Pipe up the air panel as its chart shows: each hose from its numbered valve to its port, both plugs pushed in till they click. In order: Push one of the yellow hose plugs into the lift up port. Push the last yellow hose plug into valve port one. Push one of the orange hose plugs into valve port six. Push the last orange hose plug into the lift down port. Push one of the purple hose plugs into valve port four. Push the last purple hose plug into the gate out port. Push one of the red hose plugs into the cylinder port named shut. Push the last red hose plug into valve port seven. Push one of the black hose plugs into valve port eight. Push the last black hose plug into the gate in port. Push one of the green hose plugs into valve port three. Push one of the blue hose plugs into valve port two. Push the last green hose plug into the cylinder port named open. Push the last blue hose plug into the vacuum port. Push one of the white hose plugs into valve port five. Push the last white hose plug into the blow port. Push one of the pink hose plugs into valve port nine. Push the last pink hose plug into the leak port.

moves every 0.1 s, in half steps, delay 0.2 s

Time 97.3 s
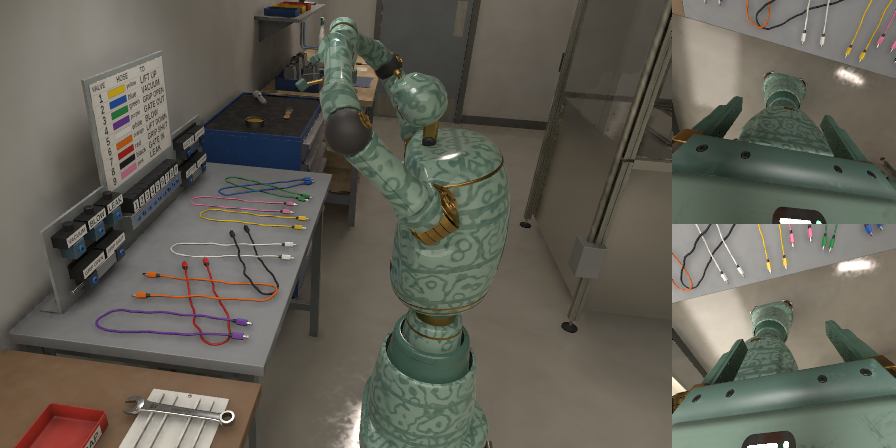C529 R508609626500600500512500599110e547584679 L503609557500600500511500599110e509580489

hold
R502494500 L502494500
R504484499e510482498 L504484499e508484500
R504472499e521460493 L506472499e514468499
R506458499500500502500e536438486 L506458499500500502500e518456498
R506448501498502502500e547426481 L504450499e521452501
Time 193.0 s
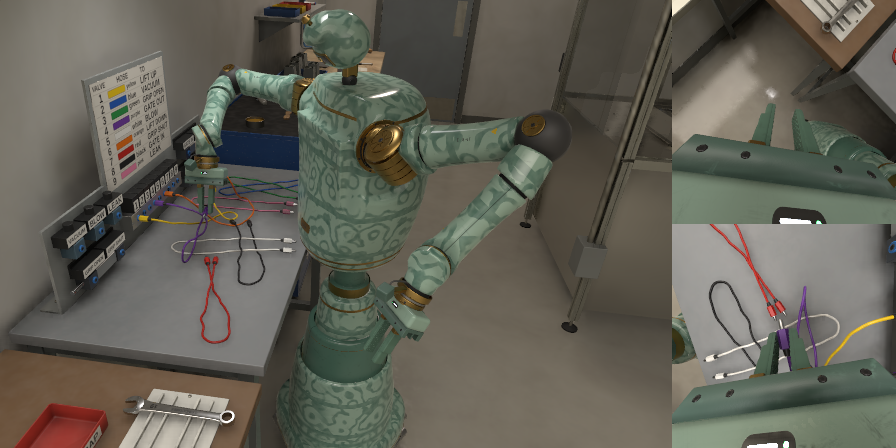C529 R412673578497596471401500512015e423596661 L524674433454587480459500591025e591568457

R458488637505550498500
R460488638503550499500
R461488638503550499500
R460488640500550500500e585518536
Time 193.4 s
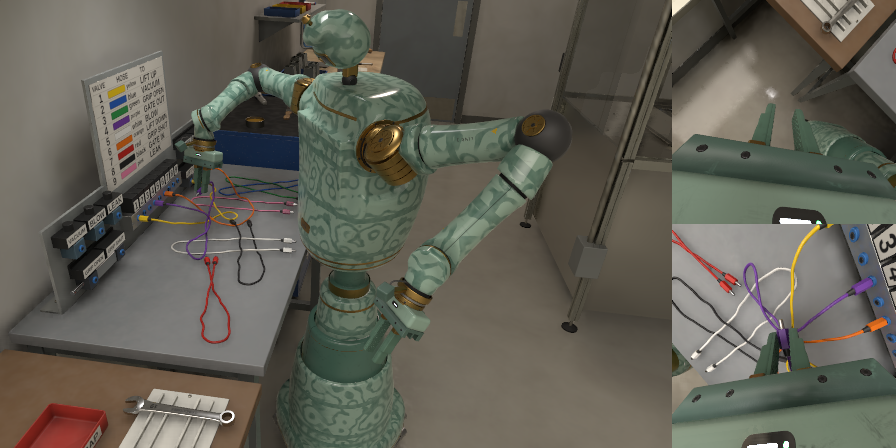C529 R402670607489597479411501547015e443598679 L524674433454587480459500591025e591568457

R463488639498550504500e581520530
R472486639497548507500e578522522
R482484641497548507500e579522519
R495484641496546509500e577520513
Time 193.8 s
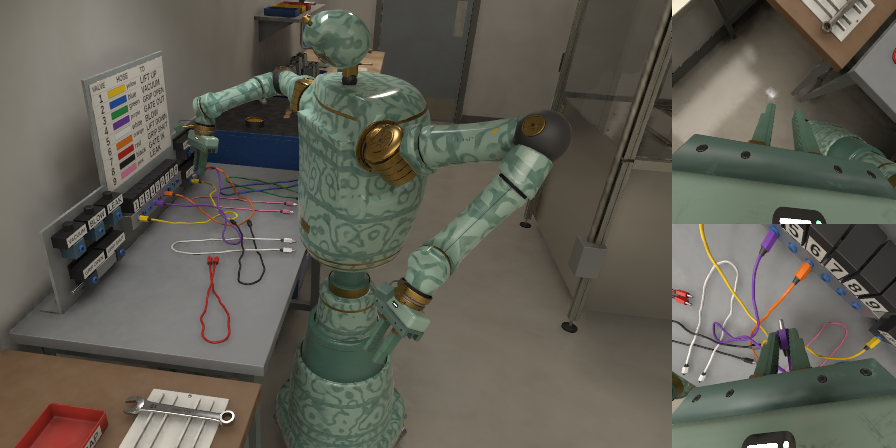C529 R393667636482597483434501575015e461602688 L524674433454587480459500591025e591568457

R510484638497544512500e582520509
R525482639496544514500e586520504
R537480636498542514500e589520498
R548482632498540514500e585524492
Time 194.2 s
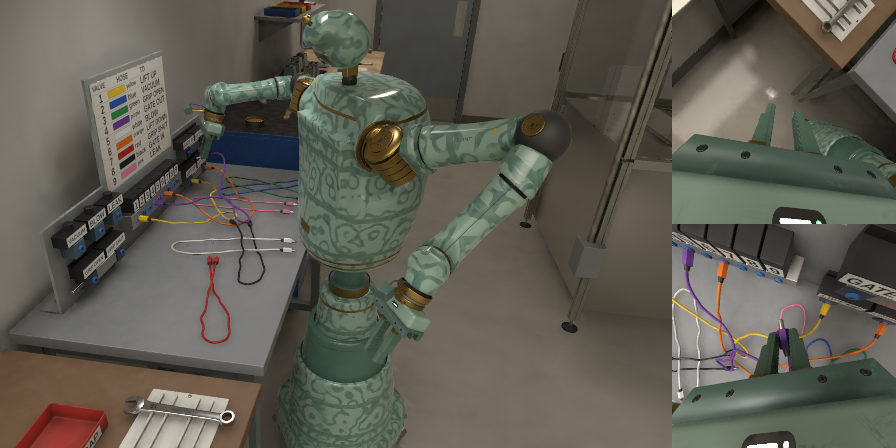C529 R392664666470594487463501593015e478607691 L524674433454587480459500591025e591568457

R548486627498536514500e573520489
R530502628501534513500e544524489
R505518621501532512500e505526494
R463536582502526510500e465524500
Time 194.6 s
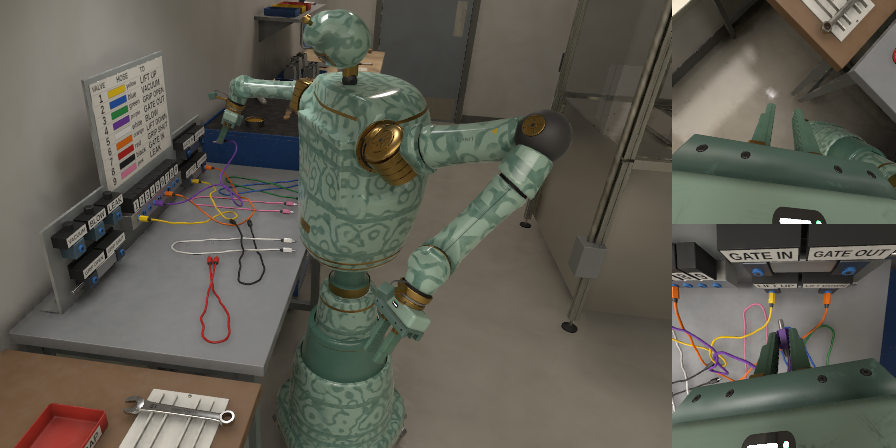C529 R401660695457590495492501600015e496611689 L524674433454587480459500591025e591568457

R432548539503520508500e439516503
R428540513505512504500e437508502
R446526504
R471512500
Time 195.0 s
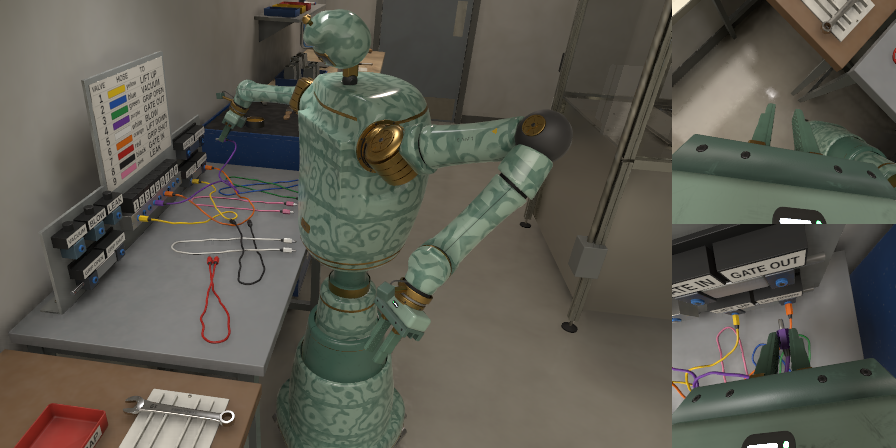C529 R395668713451587504512502599015e491616689 L524674433454587480459500591025e591568457

hold
hold
hold
hold
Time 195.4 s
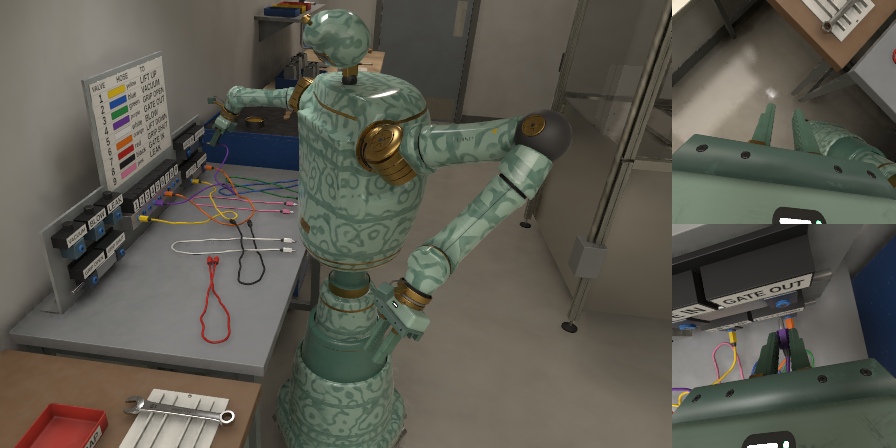C529 R388671714450586507514500599015e484616689 L524674433454587480459500591025e591568457

hold
hold
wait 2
R496496505
R493494510
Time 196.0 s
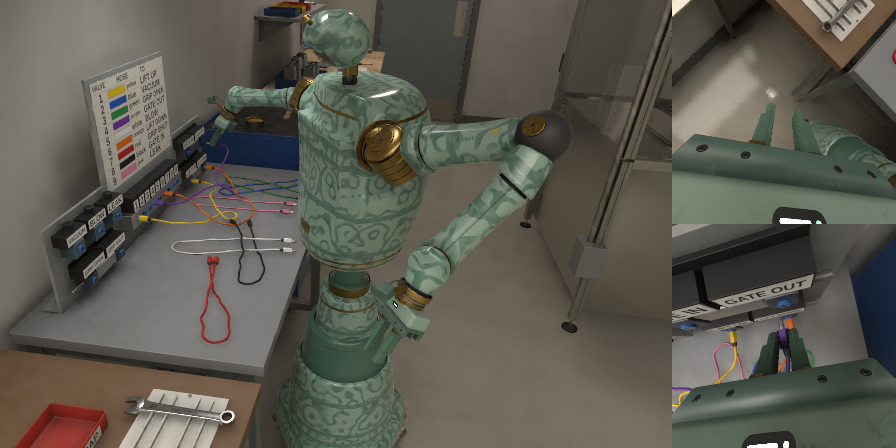C529 R388671714450586506514500599015e484616689 L524674433454587480459500591025e591568457

R492494514
R491494511
R490496507
R492498503
